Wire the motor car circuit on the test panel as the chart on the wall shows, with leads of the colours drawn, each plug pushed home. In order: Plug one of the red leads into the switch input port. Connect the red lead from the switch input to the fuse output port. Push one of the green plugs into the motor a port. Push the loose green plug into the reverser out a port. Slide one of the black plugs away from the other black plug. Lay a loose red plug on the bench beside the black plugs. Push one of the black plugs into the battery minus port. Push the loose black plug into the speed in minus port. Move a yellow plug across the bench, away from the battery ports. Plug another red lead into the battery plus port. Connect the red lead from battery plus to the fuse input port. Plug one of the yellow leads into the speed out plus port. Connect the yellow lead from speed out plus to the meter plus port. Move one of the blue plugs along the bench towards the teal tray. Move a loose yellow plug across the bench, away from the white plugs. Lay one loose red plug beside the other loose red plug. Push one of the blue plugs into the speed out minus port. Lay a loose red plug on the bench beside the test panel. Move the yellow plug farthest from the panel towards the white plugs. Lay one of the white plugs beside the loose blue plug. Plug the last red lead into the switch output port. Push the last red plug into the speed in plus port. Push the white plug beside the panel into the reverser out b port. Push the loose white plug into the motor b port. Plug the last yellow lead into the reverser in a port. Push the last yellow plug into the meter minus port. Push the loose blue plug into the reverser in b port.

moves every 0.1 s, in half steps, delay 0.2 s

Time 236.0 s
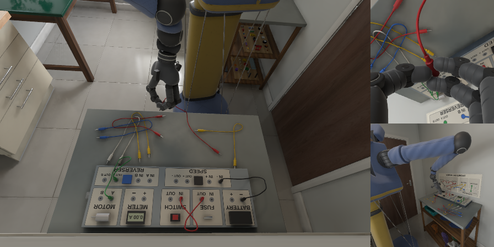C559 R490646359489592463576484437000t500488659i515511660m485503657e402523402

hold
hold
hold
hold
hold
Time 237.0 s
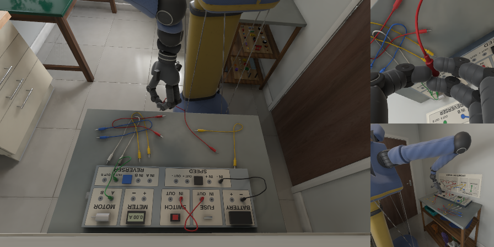C559 R491646359489592463576484437000t500488659i515511660m485503657e402523402

R526494485500496502500
R548490470499490504500
R559490461500476512500
R559490461501460520500
R559490461503454527500i500490493e572478427
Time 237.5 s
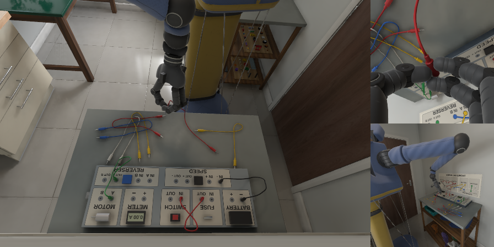C559 R497645354489592463580486442000t500488659i515511660m485503657e407521395

R555490465502450529500t500506497i500489493m500499500e576480429
R553490464502448529500t500507496i500488492m500498500e572482439
R549494464502450529500
R547496466502450529500
R545496463502450531500
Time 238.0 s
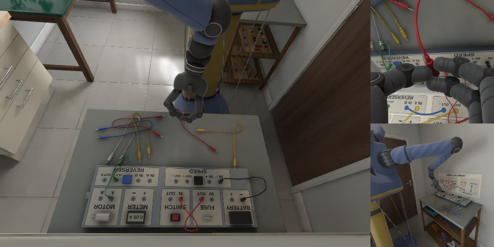C559 R512644343484590459598510484000t500488659i515511660m485502657e429515374

R541498465504450531500e564494460
R539500465506450531500e561490466
R537502464506452531500e556498469
R535504462506452533500e556502471
R533506462506452533500e552502474
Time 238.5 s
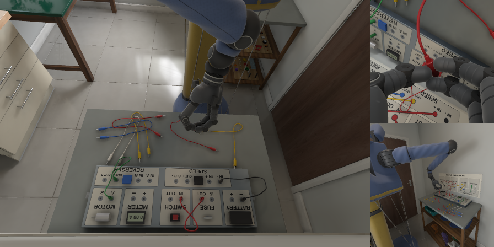C559 R522644333480586454590535527000t500488659i515511660m485502657e449512361

R531506462506452533500e551504476
R529506461508454533500e549502478
R529508461508454533500e549502480
R529508459508454535500
R527508459510454536500
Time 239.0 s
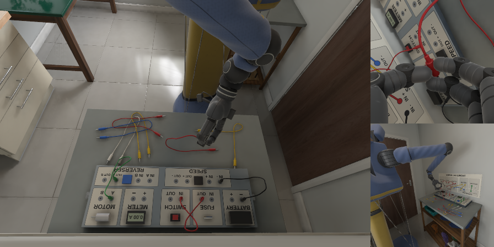C559 R531646322475583449553555564000t500488659i515511660m485502657e466512353

R527508459510454536500
R527510459510454536500
R530510457509456537500e561504484
R528510455511456538500e560504486
R530512453511456538500e558506487
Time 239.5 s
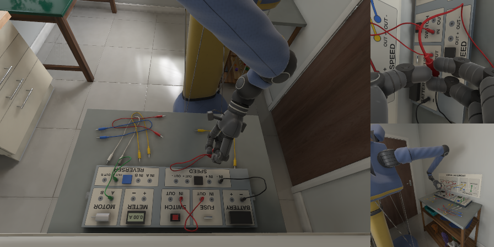C559 R539650308470578444494557582000t500488659i515511660m485502657e481512348

R530514453511458538500
R530514451513458540500
R533516448513458540500
R535520448513462536500
R535526448512464534500e549536492
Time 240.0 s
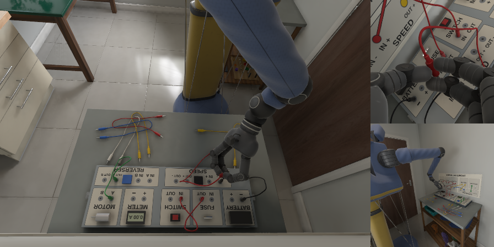C559 R546654295466573441447538576000t500488659i515511660m485502657e500513344

R532542456507476523500e527564493
R524556467503490510500e519574494
R514556482500496502500
R507548495
R501528504e472556500
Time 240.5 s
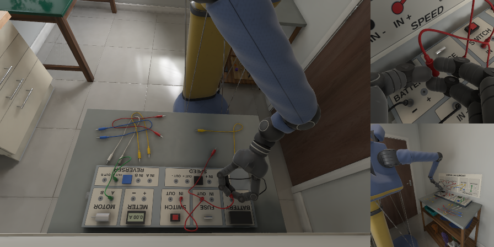C559 R554665282463570439423514562000t500488659i515511660m485502657e512525342

R501506504t500506497m500501500e466540500
Rt500505497i500489492
Rt500504498i500490493
hold
hold
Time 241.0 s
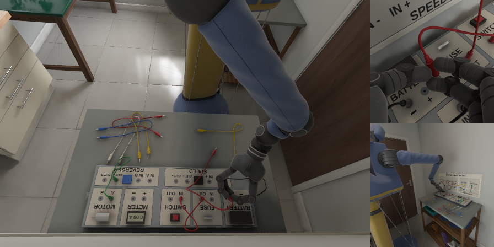C559 R555672280464570438422514561000t500488659i515511660m485502657e510534342

hold
R516510498498500502500
R535522492496500503500
R541528491496500503500i500489492
R537528493496500501500t500507496i500493497m500499500
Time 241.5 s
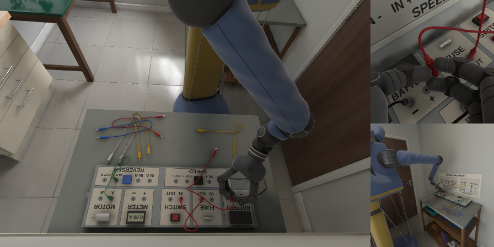C559 R556673280464569437422515561000t500488659i515511660m485502657e512535342

R525528497i500492497
R510524501t500508495i500491496m500498499
R504514502t500509494i500490495m500497499
R502502502t500510494m500497499
Rt500508495m500498499
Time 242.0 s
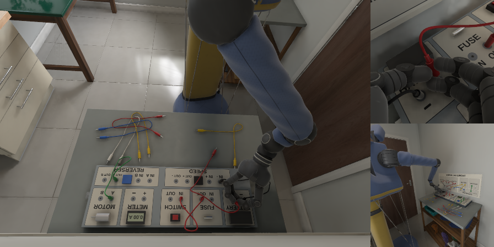C559 R564682278462567436422515561000t500488659i515511661m485502657e521544343

Rt500505497i500493497m500501501
hold
hold
hold
Rt500507496i500492496m500499500
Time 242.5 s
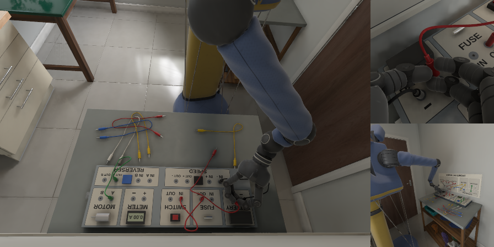C559 R564682278463567436422515561000t500488659i515511661m485502658e522544343

R502502502i500491496
R502506502e492526503
R502506502e484528502
R498504502t500508495m500498499e484524502
R500502502t500507495e492520503
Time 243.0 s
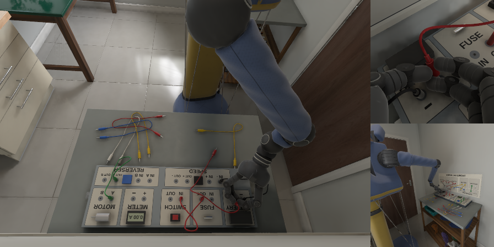C559 R564683278463567436422515561000t500488659i515511661m485502658e521546343

R500502502
R502502502t500505497i500493497m500501501
R502502502
R500502500
R500504502t500507496i500492496m500499500
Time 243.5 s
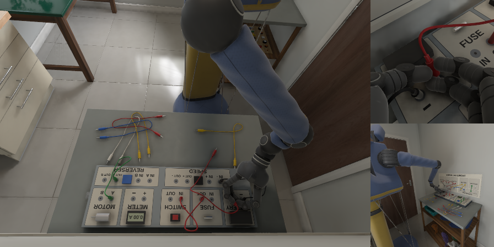C559 R564685278463567436422515561000t500488659i515511661m485502658e519549343

R502496502i500491495m500499499
R499496504t500509495i500490495m500498499
hold
hold
hold
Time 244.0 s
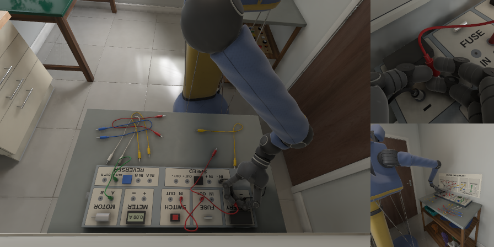C559 R564685277463567436422515561000t500489659i515510661m485501658e519549343

hold
Rm500498499
R501500504t500510494i500489495m500497499
R501502506498500500500t500510493i500489494m500497498
R499500506501502496500m500497498
R499498508507504491500i500489494
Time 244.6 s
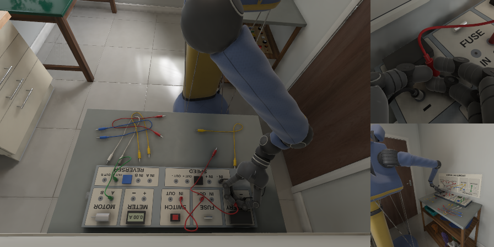C559 R564685277463567436422515561000t500489659i515510661m485501658e519550343

R501498510509506489500
R500500512510508487500
R502500512510508487500
R504500513510508487500
R504500515512508485500
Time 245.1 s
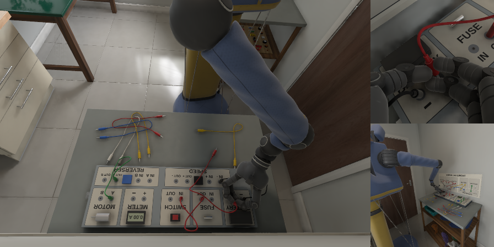C559 R563685278465574442427518566000t500488659i515510661m485501657e513548343

R502498514512508485500
R502500512512508485500
R502500512510508485500
R502500512510508487500
R504500513512508487500
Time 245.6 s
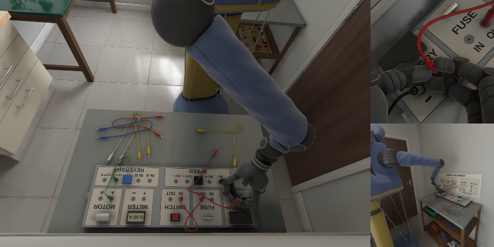C559 R563685280471583452435520573000t500487660i515510662m485500657e505547344

R505500511509504489500
R503500508505502495500
hold
hold
hold
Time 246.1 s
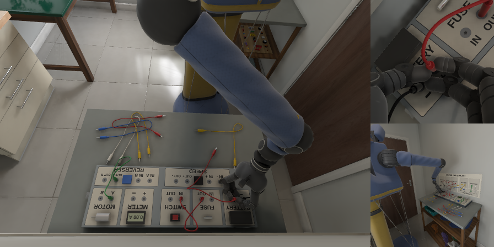C559 R564685281476588458440520577000t500487660i515511662m485500657e499546344

hold
hold
R505502509502500498500t500514492i500486493m500496498
R507502511504500499500t500519487i500482490m500492495
R505506511506500497500t500520486i500482489
R505512507511498495500i500481489
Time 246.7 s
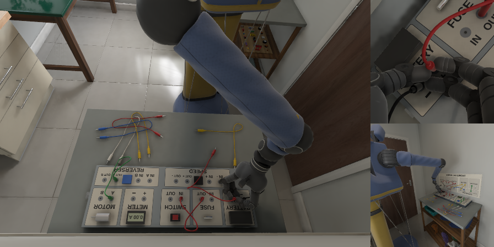C559 R564685282477588459440520577000t500487660i515511662m485500657e498546344

R503514506515496494500
R501516506519494492500
R501518506519494490500
R501520508520494488500
R501522508515496492500
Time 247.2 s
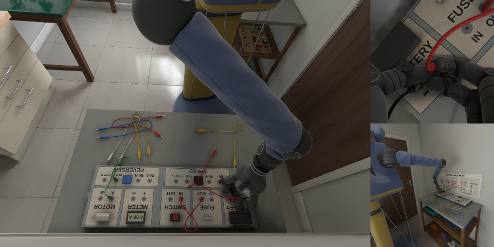C559 R564686282480592466439515578000t500487660i515511662m485499657e496547345

R503518508509498495500
R503518510504498497500
hold
hold
R502512512t500515491i500484491m500497497
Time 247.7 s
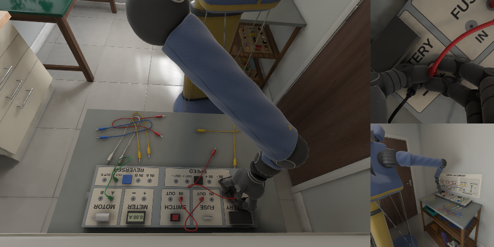C559 R564688282487596477437510577000t500488658i515512662m485498657e493548345

R502508512t500500497i500499496m500513502
R502500512502500500500t500482501i500512499m500524504
R503492510t500479503i500521500m500529505
R501476506t500478503i500525501m500528506
R501464506t500489501i500521500m500525504
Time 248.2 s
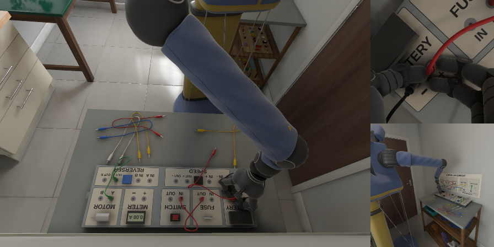C559 R564688283487597478437509577013t500478658i515517660m485510657e493548345

R505452507500500500500i500515499m500523501
R509446511i500503500m500517500
R510440515i500496501
R510438517i500494501m500504500e498462498
R510434517i500495500m500499500
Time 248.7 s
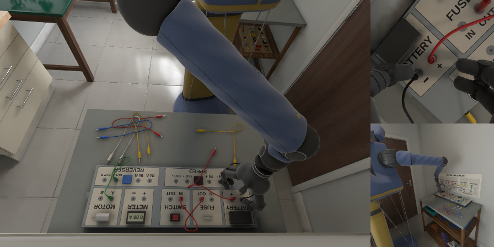C559 R565679284488597478437509577058t500463660i515542661m485544662e490542345

R512434518m500492500
R510442517m500490500
R508450513m500491500
R507468507
hold
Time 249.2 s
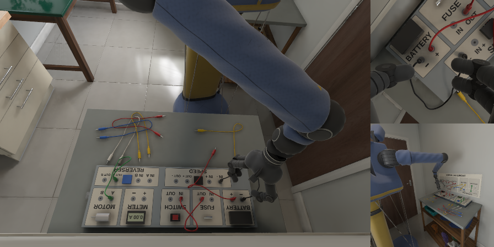C559 R567661289488597478437510577052t500463660i515536661m485539662e488532345

hold
hold
R488496529502500498500t500504499i500496499m500495499
R474494557504502497500t500511499i500488499m500487499
R462492576511506489500t500511499
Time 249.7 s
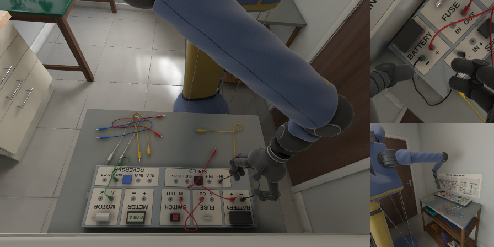C559 R568659290487597478437509577050t500463660i515535661m485536662e488530345

R456494587520510482500i500493499m500494499
R454500591529514476500t500505499i500494499m500494499
R454506591536516474500t500502500i500496500
R456520587538516475500t500502500m500497500e403530546
R459538579538516475500t500499500i500500501m500500501
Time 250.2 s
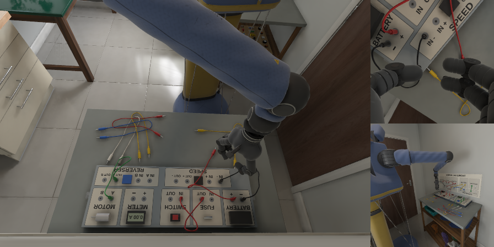C559 R558658310499600492443505582027t500475659i515524660m485524660e465532352

R470564559535516476500t500501498i500498499m500498499
R481586538533514480500t500502500i500499500m500499500
R487590523526510485500t500502499i500498499m500498499
R494578513515506490500t500501500i500501500m500501500
R499564510t500501500i500501500m500501500
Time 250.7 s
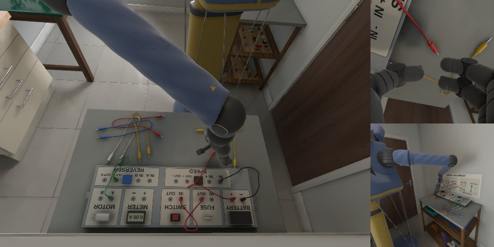C559 R548675329522594525456487589021t500477658i515520660m485520660e447545361

R499548506e510526497
R499526504
hold
hold
R502496502500500500500
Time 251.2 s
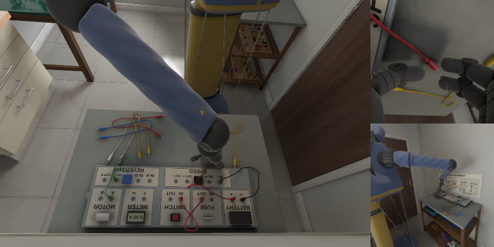C559 R548689330525592529457484589020t500478658i515521660m485521660e449555362

hold
R502498502
R503502504500498500500
R507504505500496500500
R509504505500494500500
R509504507500494500500
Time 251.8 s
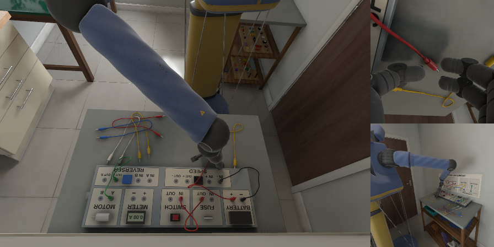C559 R548689330525592530456484588020t500478658i515521660m485521660e449555362

R509504507500494500500
R507506507
R507506507500496500500
R507504507498494500500
R509504507498494502500
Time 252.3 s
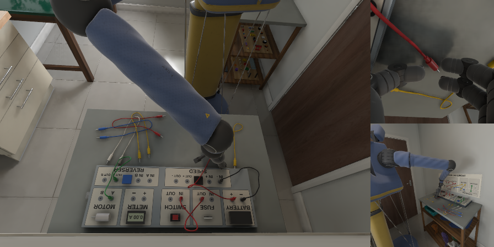C559 R550691332524592531451484586020t500478658i515521660m485521660e452556360

R509506507500496502500
R507506507500496500500
R505506505
R505506505
R505508505
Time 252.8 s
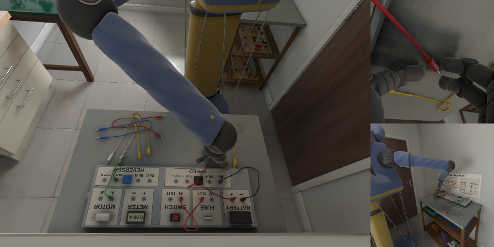C559 R552694333522592532447484584020t500478658i515521660m485521660e455557359

R503508504
R503508504
R503506504
R500496502t500499501
Ri500499501
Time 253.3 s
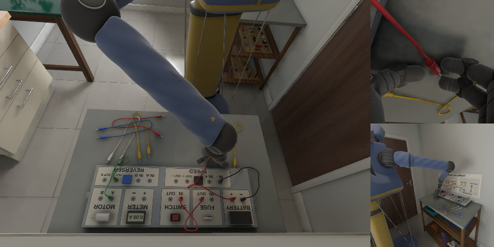C559 R553696333522592532447484584020t500479657i515521659m485521660e456559359

Rt500499501
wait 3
Rt500504500i500495500m500495500
hold
R502500502t500504500i500495500m500495500
Rt500503500i500495500m500495500
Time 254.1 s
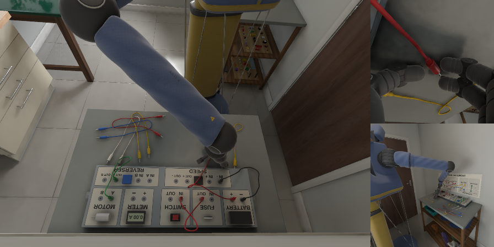C559 R552696333522592532447484584018t500479658i515519660m485520660e456559359

Rt500503500i500495500m500495500
Rt500503500i500495500m500495500
Rt500504500i500496501m500495500
Rt500504500i500496501m500495500
Rt500501499i500499500m500499499
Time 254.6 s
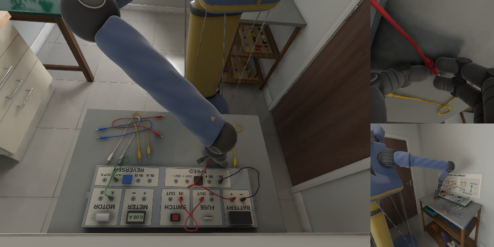C559 R552696333522592532448484584005t500484659i515513659m485512660e456559359

Rt500504497i500496498m500498498
Rt500507495i500493496m500496497
Rm500496497
Rt500507497i500491497m500495498
Ri500491496
